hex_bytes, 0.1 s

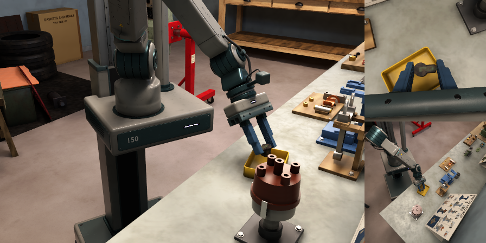R 195 412 742, 38 80 -47, -78 0 -63, 37. Camera 490, 0 42 91, 100 0 0

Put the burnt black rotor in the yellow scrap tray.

7CB7BF80C83E8137CCE8A
